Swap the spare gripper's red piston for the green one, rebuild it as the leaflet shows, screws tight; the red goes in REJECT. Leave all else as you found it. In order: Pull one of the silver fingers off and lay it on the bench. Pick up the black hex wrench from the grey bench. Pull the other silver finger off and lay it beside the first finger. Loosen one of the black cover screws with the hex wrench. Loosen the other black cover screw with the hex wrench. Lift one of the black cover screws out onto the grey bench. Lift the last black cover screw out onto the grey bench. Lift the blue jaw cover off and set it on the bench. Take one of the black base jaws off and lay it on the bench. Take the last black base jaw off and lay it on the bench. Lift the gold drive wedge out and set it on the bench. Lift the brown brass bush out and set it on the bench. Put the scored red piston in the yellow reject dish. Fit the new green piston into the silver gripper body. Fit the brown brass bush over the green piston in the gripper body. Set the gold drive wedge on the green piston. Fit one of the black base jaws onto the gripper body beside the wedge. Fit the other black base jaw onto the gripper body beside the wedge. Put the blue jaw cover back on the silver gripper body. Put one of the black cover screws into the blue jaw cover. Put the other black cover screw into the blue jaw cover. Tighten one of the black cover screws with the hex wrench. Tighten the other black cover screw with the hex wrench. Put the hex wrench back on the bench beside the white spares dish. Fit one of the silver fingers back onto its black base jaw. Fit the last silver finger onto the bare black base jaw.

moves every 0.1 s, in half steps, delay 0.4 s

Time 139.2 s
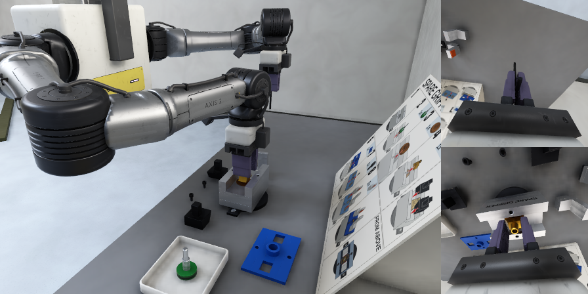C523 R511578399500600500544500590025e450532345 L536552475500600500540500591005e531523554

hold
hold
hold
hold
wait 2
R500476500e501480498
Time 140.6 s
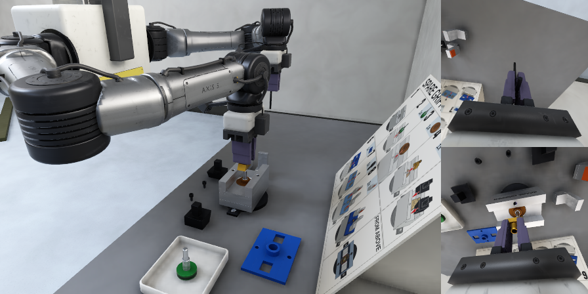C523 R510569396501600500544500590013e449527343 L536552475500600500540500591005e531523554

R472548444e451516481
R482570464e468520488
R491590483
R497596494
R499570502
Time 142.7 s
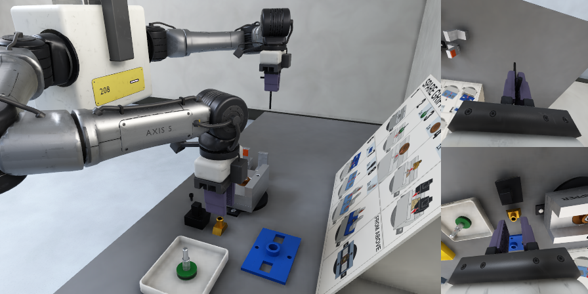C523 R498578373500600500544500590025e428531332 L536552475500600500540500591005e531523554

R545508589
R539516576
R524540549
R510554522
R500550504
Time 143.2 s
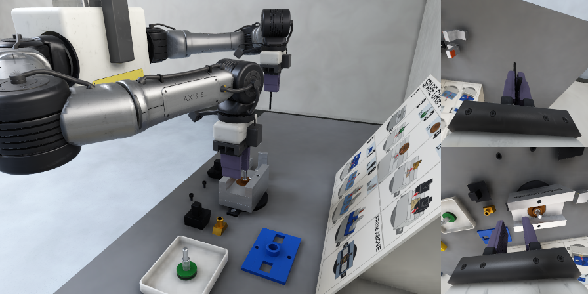C523 R508572392500600500545501590030e445528341 L536552475500600500540500591005e531524554

R498534499
R501516498
hold
hold
R500500500500500500470
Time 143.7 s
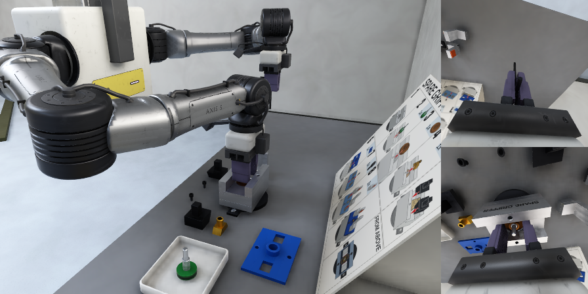C523 R511583399500600500544500590030e450534345 L536552475500600500540500591005e531524554

hold
hold
hold
hold
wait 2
R500500500
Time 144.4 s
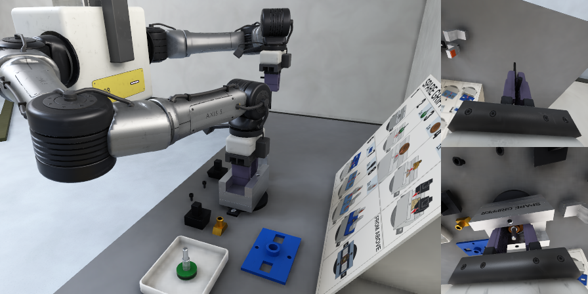C523 R511584399500600500544500590030e450534345 L536552475500600500540500591005e531524554

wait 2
R500478500
R498454499
R493432496
R482428492
R453446482
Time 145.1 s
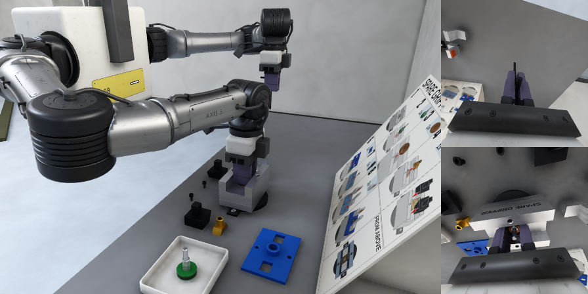C523 R511584399500600500544501590019e450534345 L536552475500600500540500591005e531524554

R425476470
R407494461
R404500462
R406502463e410496459
R410506463e408492462
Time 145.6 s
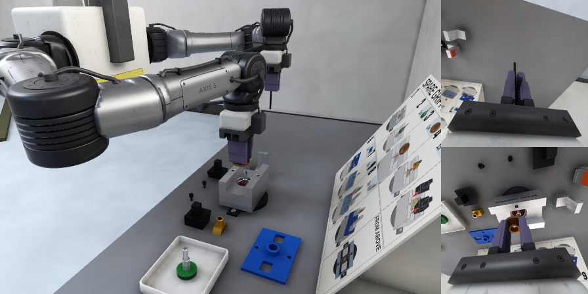C523 R507569397500600500544500590019e447528342 L536552475500600500540500591005e531524554

R423520469
R438538475
R461554484
R479574492
R490584497
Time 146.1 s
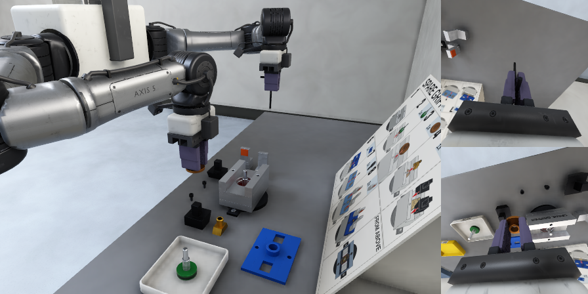C523 R481570387500600500545500590019e420527329 L536552475500600500540500591005e531524554

R498586499
R500562500
R500532500501500498511
R501510498
hold
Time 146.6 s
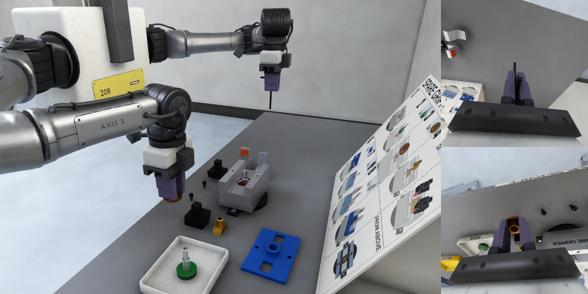C523 R473587383499600500545500590019e414536328 L536552475500600500540500591005e531524554

hold
hold
hold
hold
hold
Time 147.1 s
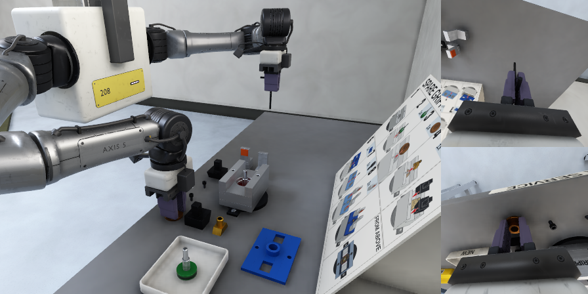C523 R473593383500600500545500590026e413538328 L536552475500600500540500591005e531524554

R500478500
R502452501500500500490
R506428501
R513418505e515456497
R528426512e537462508
R547444518
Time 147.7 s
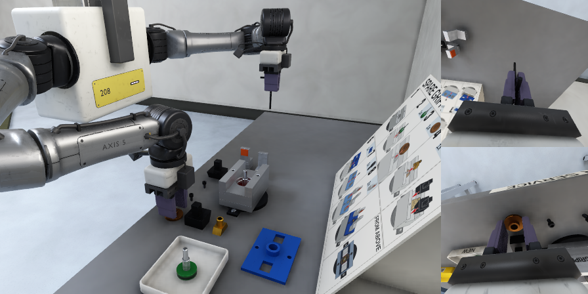C523 R473590384500600500545500590030e413537328 L536552475500600500540500591005e531524554

R571468530
R585488536
R595496540
R598500539
R596504538
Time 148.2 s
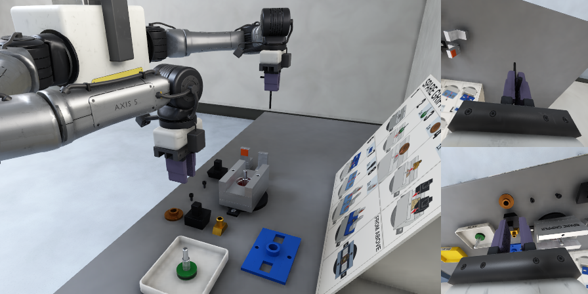C523 R481573386500600500545500590020e420529329 L536552475500600500540500591005e531523554

R586510535
R560528524e548510533
R532544512e526514520
R511544504
R502530501
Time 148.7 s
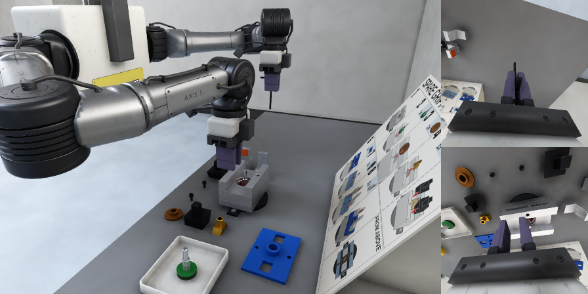C523 R507573397500600500545500590020e447530342 L536552475500600500540500591005e531523554

R500516500
hold
hold
R498500499500500500480
hold
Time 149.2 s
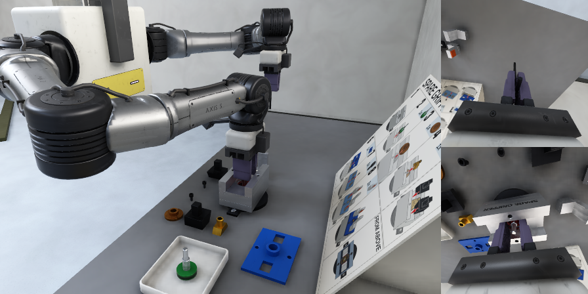C523 R511581399500600500545500590020e450533345 L536552475500600500540500591005e531523554

hold
hold
hold
hold
hold
hold
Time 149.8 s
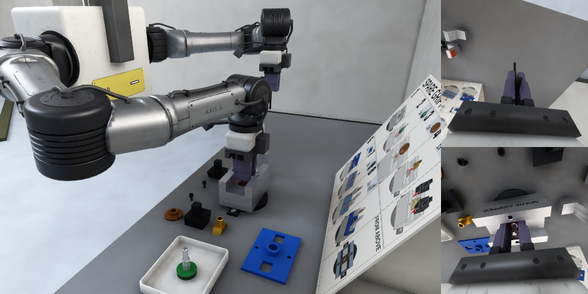C523 R511581399500600500545500590008e450534345 L536552475500600500540500591005e531523554

R500476500
R501450498
R500422493
R497414482
R487436451
R477470417
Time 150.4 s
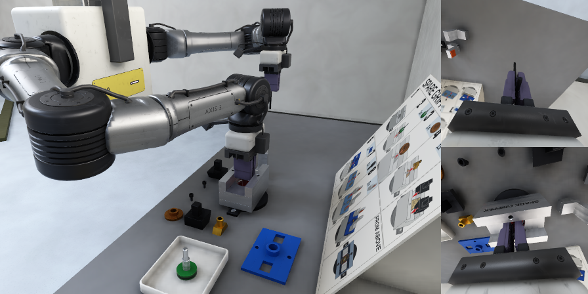C523 R511580399500600500545500590006e450533345 L536552475500600500540500591005e531523554

R470494394e430494457
R470498389e428490457
R471500388
R470500389
R470498389
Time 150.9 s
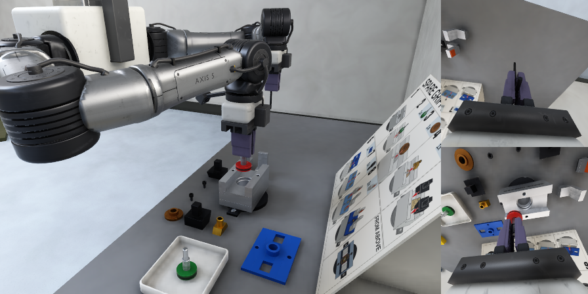C523 R509564389500600500544500590006e444525340 L536552475500600500540500591005e531523554

R471500388
R471500388
R470500389e448494486
R470500389e452490488
R470500389
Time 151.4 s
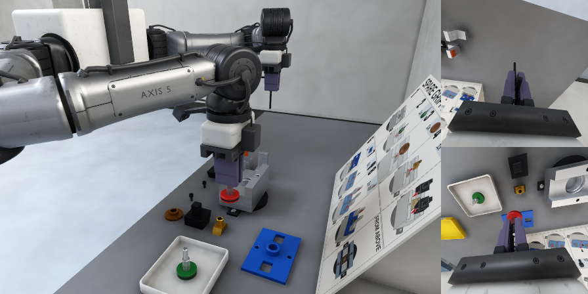C523 R500564358500600500544499590006e422525330 L536552475500600500540500591005e531524554

R470502389
R472498390
R471500388
R472500390
R472500390
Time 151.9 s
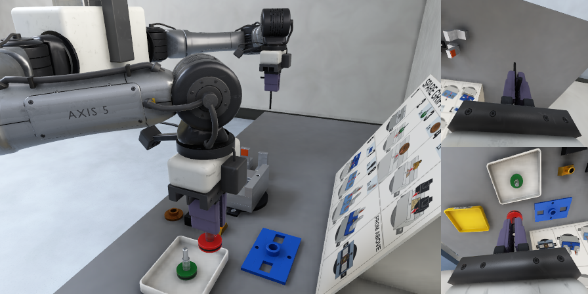C523 R493564331500600500544499590006e412524327 L536552475500600500540500591005e531524554

R474506399e504496500
R481526426e507498500
R490542457e506512501
R497544485e504516500
R499532497
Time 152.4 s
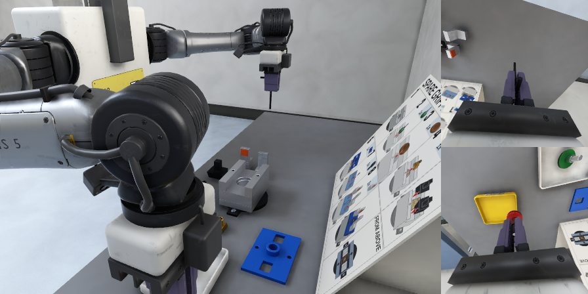C523 R485564300500600501544499590006e408524326 L536552475500600500540500591005e531523554

R500516500
R501506498
hold
hold
hold
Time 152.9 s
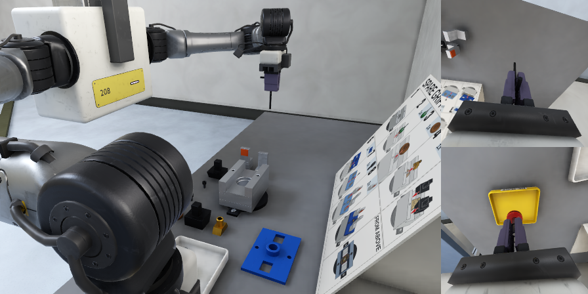C523 R483572292500600500544500590006e409526326 L536552475500600500540500591005e531524554

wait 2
R505516499
R510534499
R510554499
R505560499
R501546498
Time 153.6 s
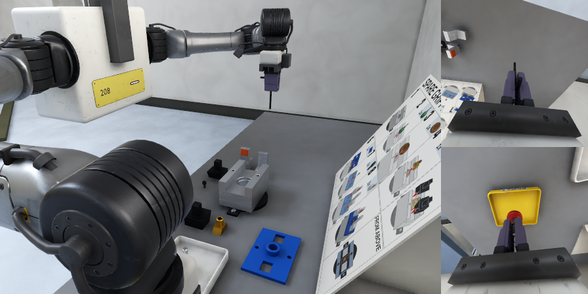C523 R483573292500600500545500590006e409527326 L536552475500600500540500591005e531524554

R500524500500500500513
R500508500
hold
hold
hold
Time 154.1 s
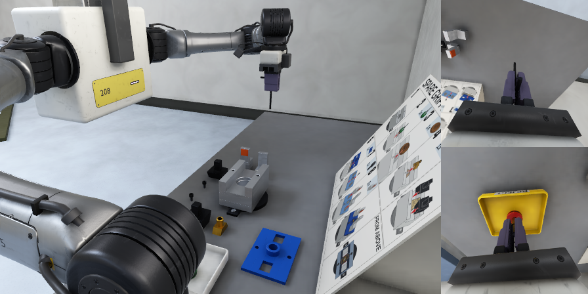C523 R484585291500600500545500590006e411532327 L536552475500600500540500591005e531524554

hold
hold
hold
R500478500
R501456503
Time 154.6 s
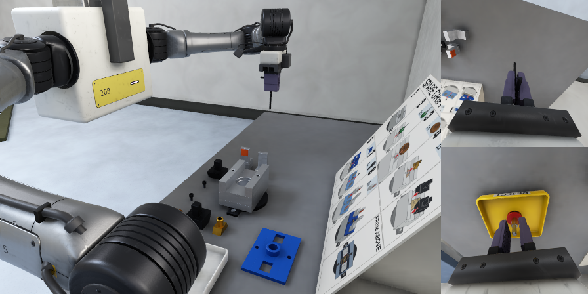C523 R484586291500600500545500589019e411532327 L536552475500600500540500591005e531524554

R500438512
R500436528
R499454557e474476494
R499480581
R497494596
R497498600
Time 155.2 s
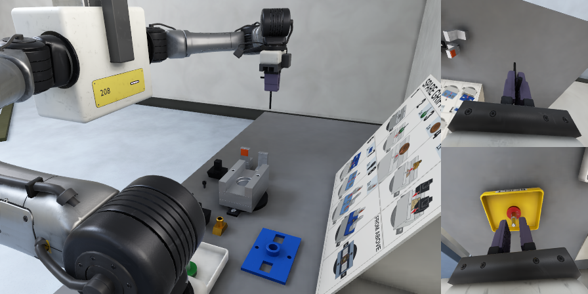C523 R484577293500600500545500590019e409528327 L536552475500600500540500591005e531524554

R497502603
R500502602
R499502604
R498502601
R497502591
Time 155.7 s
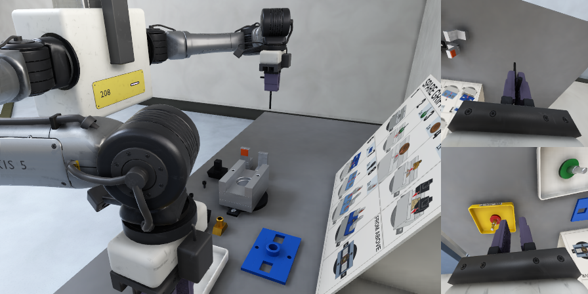C523 R484572315500600500545500589019e402527326 L536552475500600500540500591005e531524554

R499504576
R500512547e511500502
R500516519500500500500
R501512503
hold
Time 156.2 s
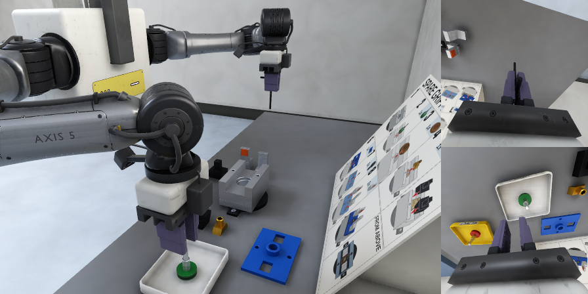C523 R483572340500600500545500589019e403528326 L536552475500600500540500591005e531524554

hold
hold
hold
hold
hold
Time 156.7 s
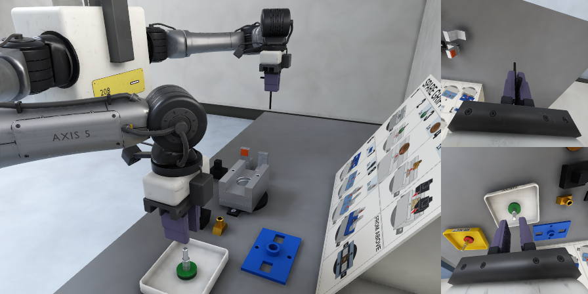C523 R483575344500600500545500589019e404528326 L536552475500600500540500591005e531524554

R502514497
R505530496
R504544498
R500548500
R500540500
R500526500
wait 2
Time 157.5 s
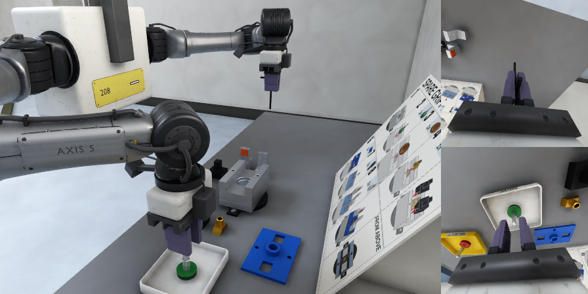C523 R484581344500600500545500589019e405530326 L536552475500600500540500591005e531524554

R500500500
R500500500500500500480
hold
hold
hold
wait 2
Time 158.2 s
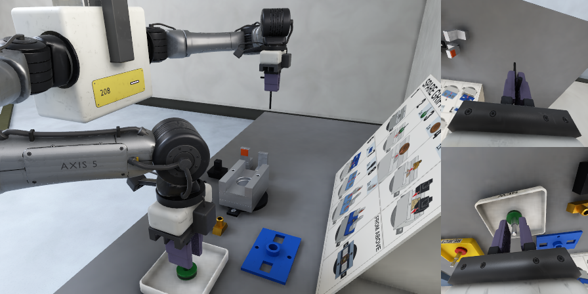C523 R484586344500600500545500589019e405532326 L536552475500600500540500591005e531524554

hold
hold
R500476500
R500450500
R503424502
R506414510e505468499
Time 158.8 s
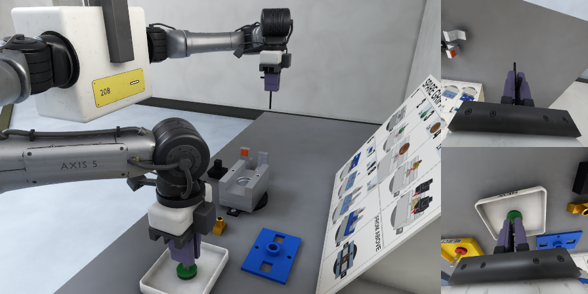C523 R484586344500600500545500589006e405532326 L536552475500600500540500591005e531524554

R514422527e522470502
R524442546e535480504
R533468570e555490509
R543484585e566496514
R546496595e578496518
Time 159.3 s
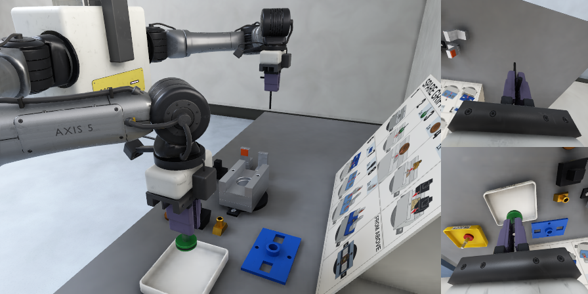C523 R485568346500600500545500589006e406526326 L536552475500600500540500591005e531523554

R549498598e583498525
R547500597
R547500597
R549500598
R549500598
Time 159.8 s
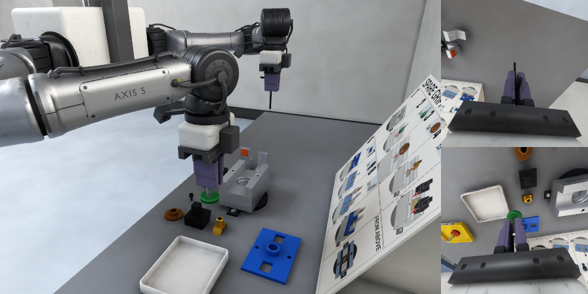C523 R495564365500600500545500589006e419524329 L536552475500600500540500591005e531524554

R543508588
R535518574
R521534547e536510526
R510546522
R502544504
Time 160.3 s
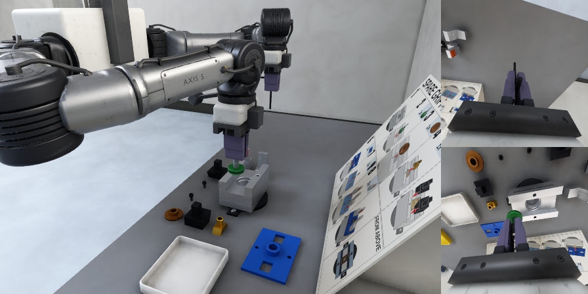C523 R507564391500600500545501589006e442525339 L536552475500600500540500591005e531524554

R500534500
hold
R500504500
hold
hold
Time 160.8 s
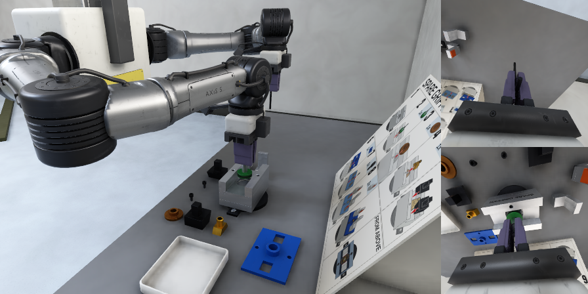C523 R511573399500600500545500589006e451529345 L536552475500600500540500591005e531524554

R500502500
R501508498
R501510498
R500512500
R500510500
R500512500
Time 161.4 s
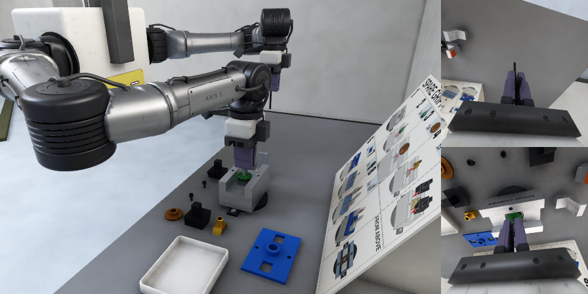C523 R511575399500600500545500589006e450530345 L536552475500600500540500591005e531524554

R500510500
R500510500
R500510500
R500512500
R500512500
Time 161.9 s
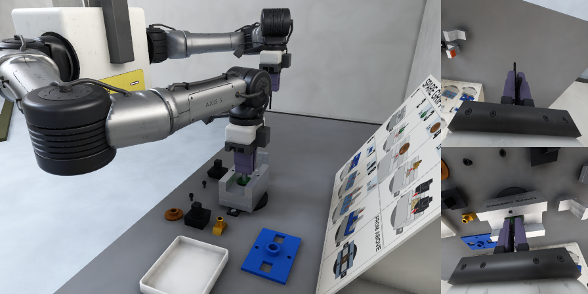C523 R511578399500600500545500589006e450532345 L536552475500600500540500591005e531524554

R500510500
R500508500
hold
hold
R500500500500500500513
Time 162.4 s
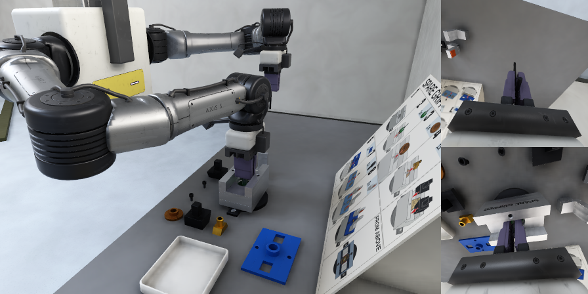C523 R511581399500600500545500589006e450534345 L536552475500600500540500591005e531524554

hold
hold
hold
hold
hold
R498480499500500500510
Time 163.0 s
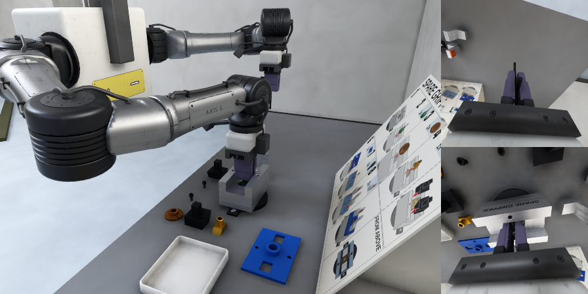C523 R511582399500600500545500590016e450534345 L536552475500600500540500591005e531524554

R494458499
R474452489
R448462478
R423478469
R408492462
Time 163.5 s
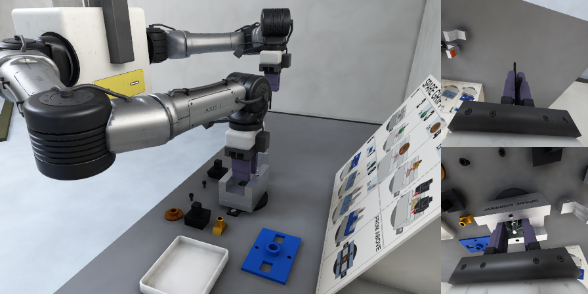C523 R511578399500600500545500589029e450532344 L536552475500600500540500591005e531524554

R403500459e413492455
R403502459
R407504461
R414512465
R440530476
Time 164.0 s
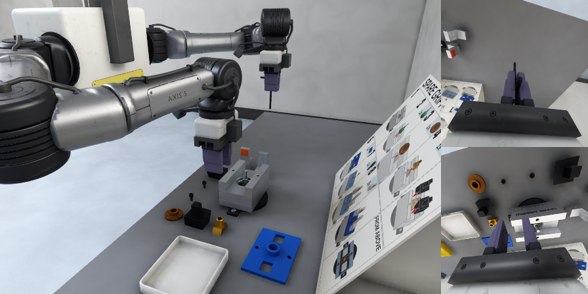C523 R492572391500600500545500589029e433529334 L536552475500600500540500591005e531524554

R468546488
R490544497
R500532500
R500516500
hold
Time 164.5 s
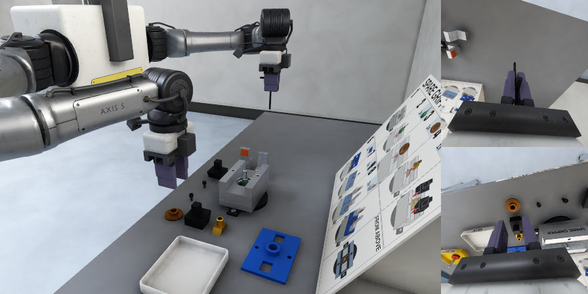C523 R473578383500600500545500590029e414531328 L535552475500600500540500591005e531523554

hold
hold
hold
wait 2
R500516500
R500532500
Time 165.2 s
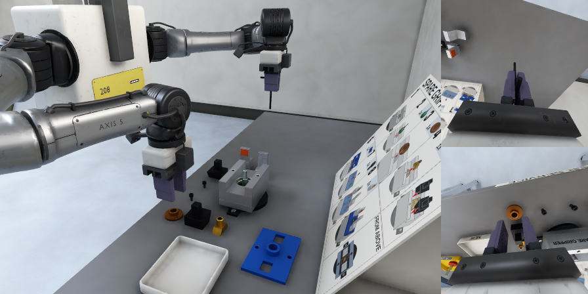C523 R473582383500600500545500590029e413533328 L536552475500600500540500591005e531523554

R500544500
R500546500
R500538500
R500524500
R500512500
R500504500
hold
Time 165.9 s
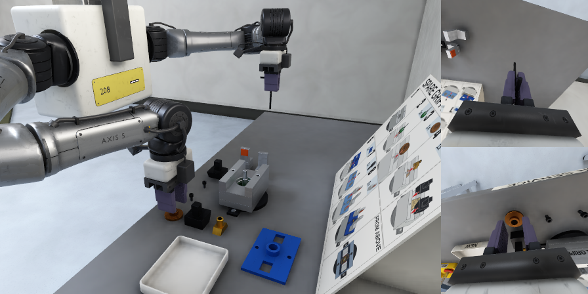C523 R473591383500600500545500589029e413537329 L536552475500600500540500591005e531523554

R500498500500500500470
R500500500
hold
hold
hold
hold
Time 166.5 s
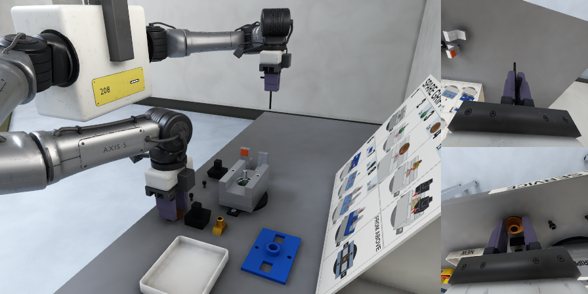C523 R473593383500600500545500590029e413538329 L536552475500600500540500591005e531523554

hold
hold
R500478500
R500452500e501470494
R503424499e505462496
R507412500e508462498
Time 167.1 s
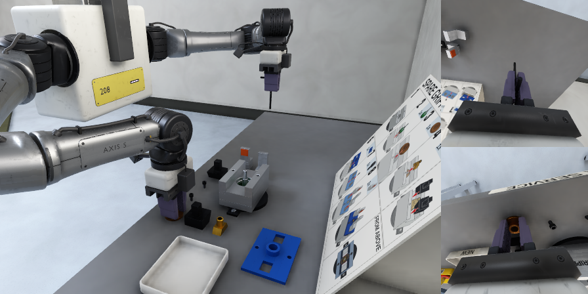C523 R473593383500600500545500589019e413538329 L536552475500600500540500591005e531523554

R519414507e519462500
R533434515
R553454524
R573472529
R586488535
